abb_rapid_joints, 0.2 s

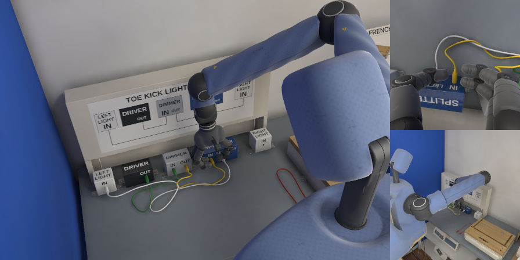R joints 107 23 -122 102 -68 8 82, 758 -116 49, 1 -10 -100, 11 99 -10, 24, tips 0 -24 159, 15 22 160, -15 23 160. Torso joints 631. Base. Camera -168 310 1030, 73 -28 -63, -40 -91 -6
MoveAbsJ [107.3,23.2,-121.8,102.3,-68.1,8.3,82.2], vmax, fine, tool0;
g_MoveTo 24.1;
Set_thumb [0.0,-24.2,158.9];
Set_index [15.2,22.3,160.1];
Set_middle [-15.2,22.6,160.1];
Set_torso [630.7];
Set_base [0.0,0.0,0.0];

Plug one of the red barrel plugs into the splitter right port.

MoveAbsJ [109.7,24.8,-121.5,106.9,-68.1,8.4,80.9], vmax, fine, tool0;
g_MoveTo 23.8;
Set_thumb [0.0,-23.5,159.0];
Set_index [15.2,22.6,160.2];
Set_middle [-15.2,22.8,160.1];
